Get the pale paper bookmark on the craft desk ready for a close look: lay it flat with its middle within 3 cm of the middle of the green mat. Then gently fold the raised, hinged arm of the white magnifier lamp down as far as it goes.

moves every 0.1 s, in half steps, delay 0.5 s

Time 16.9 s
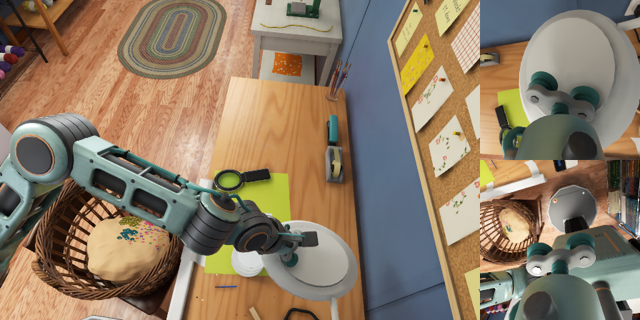C555 R426597234500600500486500401040e389569173 L532657305561579506461536415040e431593323

L500512502
L502512502
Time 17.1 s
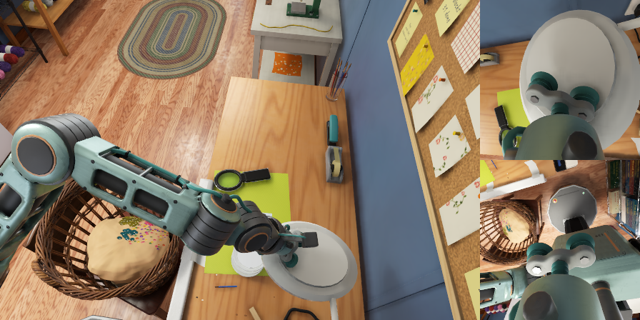C555 R426597234500600500486500401040e389569173 L532658305560580505460536415040e431594324

L500512500500500502500
L500514500
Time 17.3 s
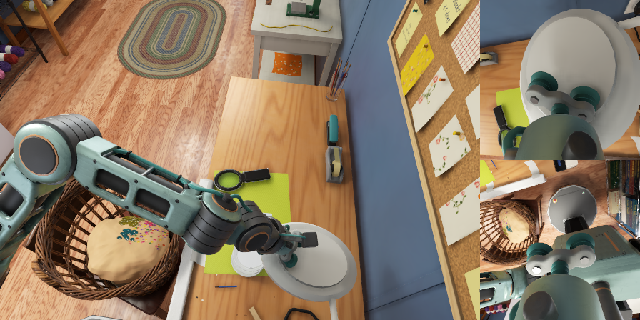C555 R426597234500600500486500401040e389569173 L532659305560580505460535415040e431594324

L500516500
L498498500
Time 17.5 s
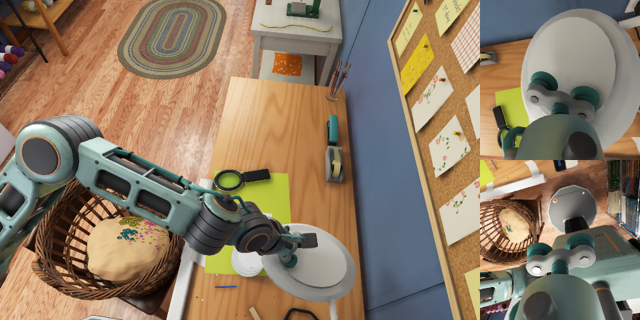C555 R426597234500600500486500401040e389569173 L532660305560580505460535415040e432595324

hold
hold
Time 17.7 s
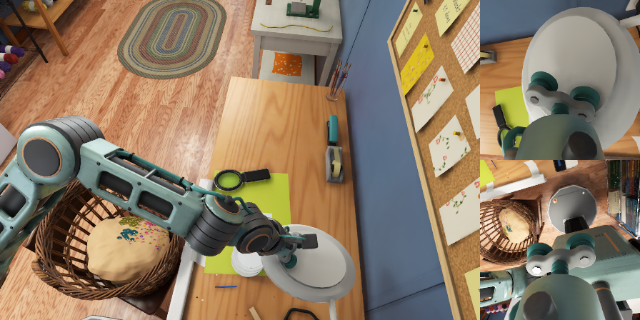C555 R426597234500600500486500401040e389569173 L532661305559580505460535415040e432595324

hold
hold
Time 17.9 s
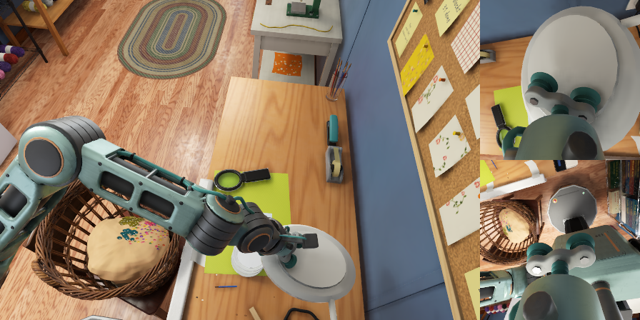C555 R426597234500600500486500401040e389569173 L533662305559581505460534415040e433595324

hold
L500492500
